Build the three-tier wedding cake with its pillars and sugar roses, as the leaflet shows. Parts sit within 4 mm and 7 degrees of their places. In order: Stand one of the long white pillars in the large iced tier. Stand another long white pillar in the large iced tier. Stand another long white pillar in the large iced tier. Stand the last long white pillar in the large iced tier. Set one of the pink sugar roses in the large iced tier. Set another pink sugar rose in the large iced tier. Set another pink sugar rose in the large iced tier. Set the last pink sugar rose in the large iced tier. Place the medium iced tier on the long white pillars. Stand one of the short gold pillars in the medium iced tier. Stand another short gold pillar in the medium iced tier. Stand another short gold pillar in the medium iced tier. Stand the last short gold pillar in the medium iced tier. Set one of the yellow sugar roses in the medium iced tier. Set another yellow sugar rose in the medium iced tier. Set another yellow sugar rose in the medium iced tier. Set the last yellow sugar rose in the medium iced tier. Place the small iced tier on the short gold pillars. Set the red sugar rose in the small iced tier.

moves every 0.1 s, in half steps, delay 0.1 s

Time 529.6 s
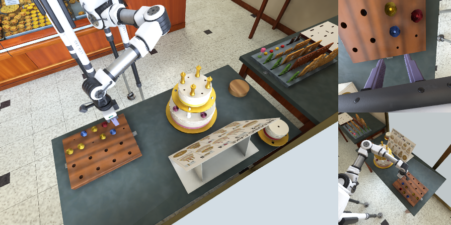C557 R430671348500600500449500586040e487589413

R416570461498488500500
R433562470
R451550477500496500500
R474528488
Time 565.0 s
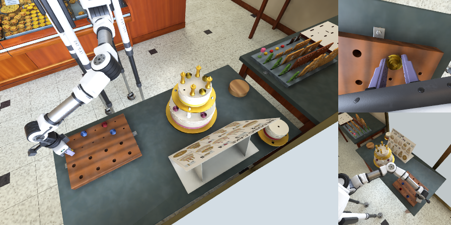C557 R373695320500600501423500564029e438611377

R506414500500494500497
R516396506500486500497
R534390512500482500497
R549396521500482502497
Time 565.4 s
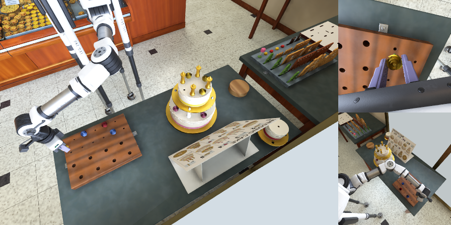C557 R374680321500600500420500560029e441602377

R568410526500480500497
R580424531500478500497
R591438535500478500497
R599450539502480500497
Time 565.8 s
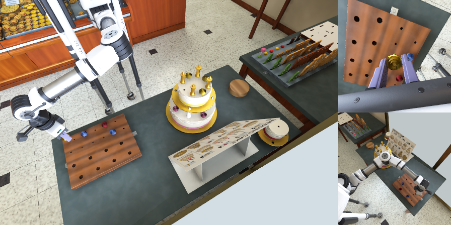C557 R387661326500600500412500548029e455590384

R603460540502480500497
R605468542502480500500
R608474543500482500497
R610478542500484500500
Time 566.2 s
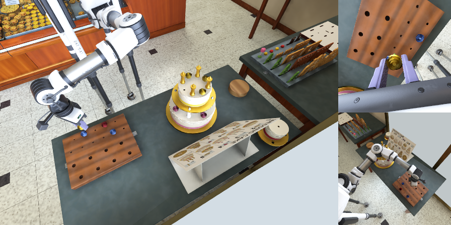C557 R407653334500600500406500535029e471584396

R610480542500484500500
R608480543502484500500
R608480543502484500500
R608480543500484500500
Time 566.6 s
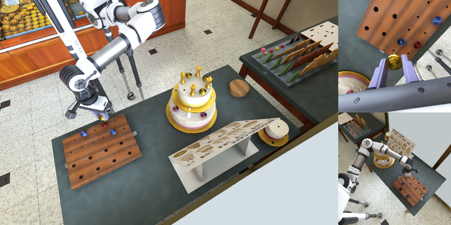C557 R429648343500600500403500524029e485580413

R610480542500484500500e544496586
R608480543500484500500
R608480543502482500500
R608478543502482500497
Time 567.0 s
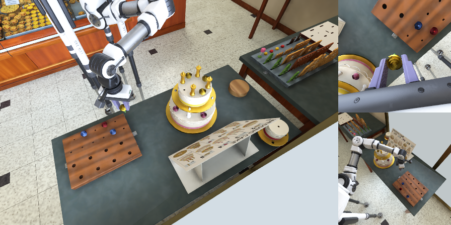C557 R451644351500600500401500513029e494579430

R610480544500484500497
R610480544500484500497
R608480545500482500500
R608480543500482500497
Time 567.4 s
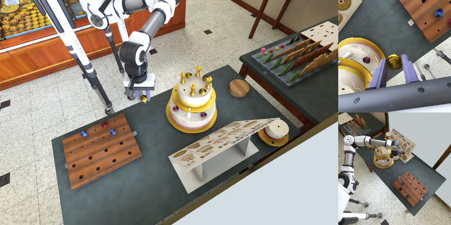C557 R474640360500600500400500501029e499577446

R608482543500482500497
R608484543502480500497
R608486543502478500497
R605488542500480500497
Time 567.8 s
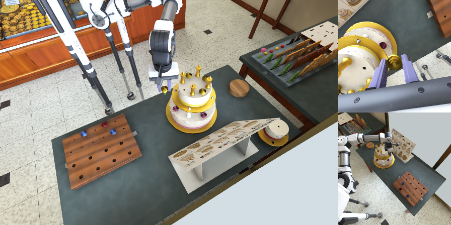C557 R495636368499600500401499488029e500577458

R590496537500486498497
R567504528
R537504515502498500497
R514502505500500500497
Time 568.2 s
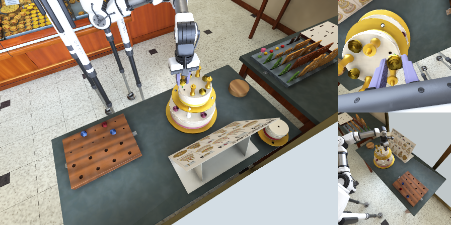C557 R514635375500600500403500478029e501578465

R500500500500500500497
R498500500500500498497
R500500500500500500497
R500508500500500500497
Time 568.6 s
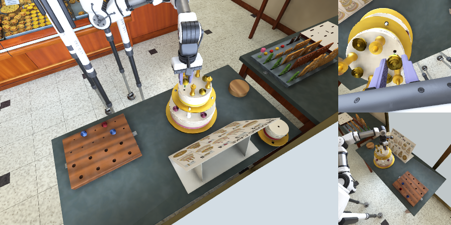C557 R516635376500600500403500478029e501578465

R499520502502500500497
R497530503502500500497
R497530503502500500497
R500528500500500500497
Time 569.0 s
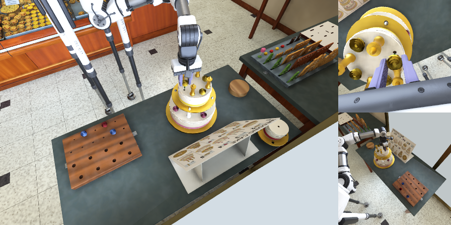C557 R515639377500600501403500478029e501579465

R500526500500500500497
R500526500500500500497
R500522500500500500497
R500514498500500500511
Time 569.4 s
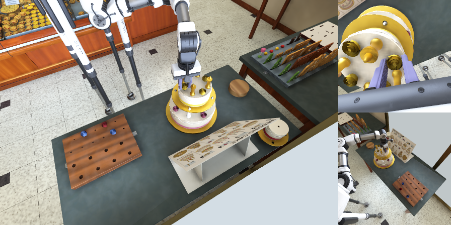C557 R515644377500600501403500478029e502582465

R500506498
R500502500
hold
hold
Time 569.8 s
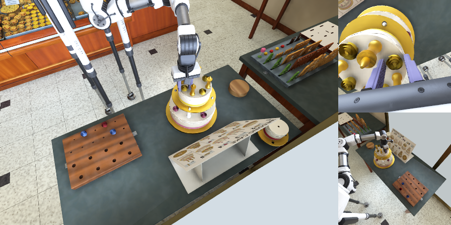C557 R515646376500600501403500477040e502583465

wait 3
R500482500
R500460500
R500432500
R500414500
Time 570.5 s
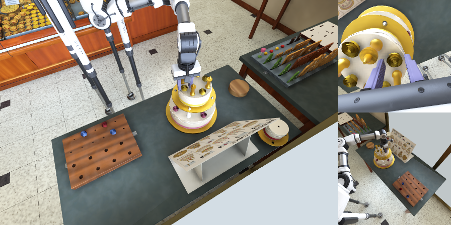C557 R515643376500600501403500478040e502581465

R500402500
R500404500
R500422500
R500446498500500500500
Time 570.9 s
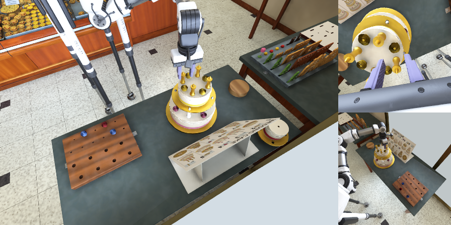C557 R515624377500600501403500477040e499572464

R500472498
R500490500
hold
hold
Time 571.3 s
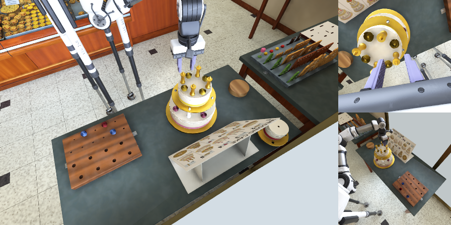C557 R515617377500600501403501477040e498569464

B502502500
B508506500
B517513500
B527520499
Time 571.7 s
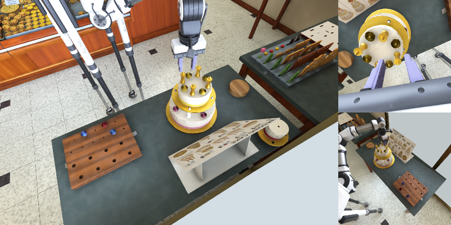C557 R517617376501600501403501477040e499569464

B536527499
B543532499
B549536499
B554539499
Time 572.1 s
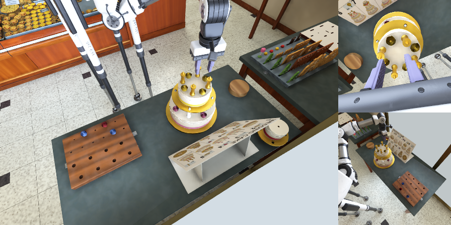C557 R535617373500600501403501478040e515569460

B557542499
B558543499
B557542499
B554540499
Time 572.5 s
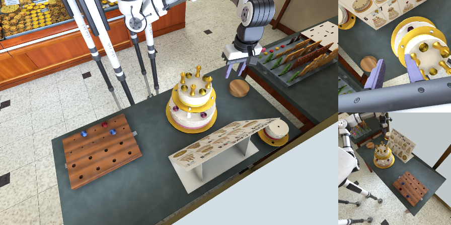C557 R567617366500600501402500478040e550569453

B550537499
B545533499
B538528500
B530522500
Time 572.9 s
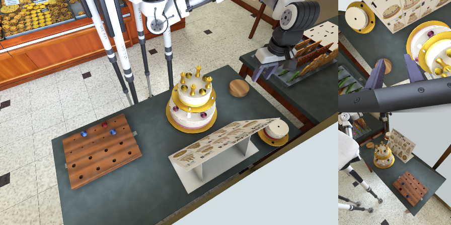C557 R587617362500600501402500478040e568569449

B521516500
B512509500
hold
hold
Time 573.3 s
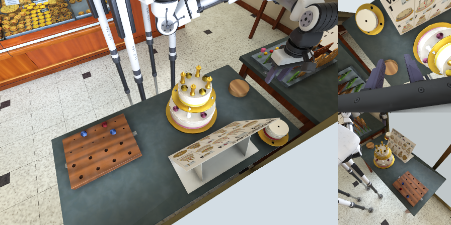C557 R597617360500600501402500478040e580569447

hold
hold
hold
hold
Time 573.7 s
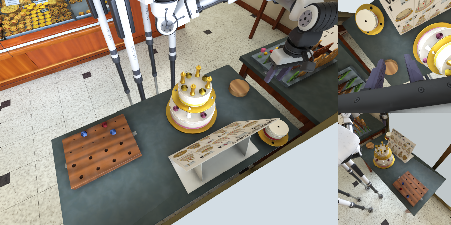C557 R596617360500600501402501478040e579569447

hold
R516490492500502500540
R537484482500504500540
R562504468500506500540
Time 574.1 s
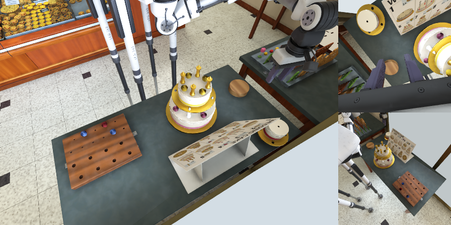C557 R599616359500600501402501479040e579569446

R579532460500508500540
R588556455500508500540
R586568456500508500540
R573582463500506500532
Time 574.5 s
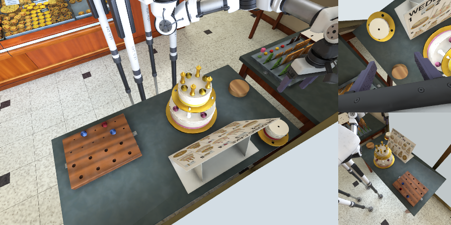C557 R614622351500600501401500484085e581575435

R559594471500506498500
R544606479500508498500
R533612483498508499500
R524616488498508500500
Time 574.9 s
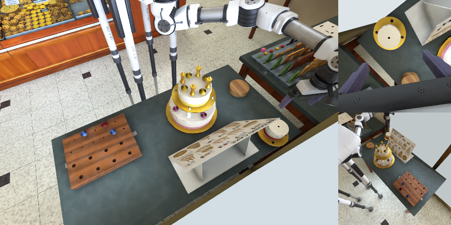C557 R625641345500600501401500489110e581586423

R516618492500508500500
R511616495500508498500
R507612496500508498500
R504594499
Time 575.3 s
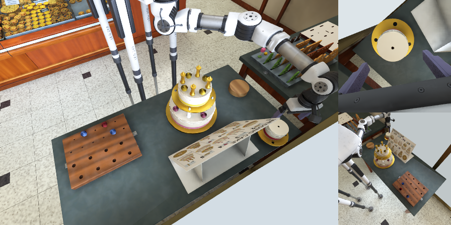C557 R629665343500600500400500494110e582598420

R502570500500504500500
R500538500
hold
hold
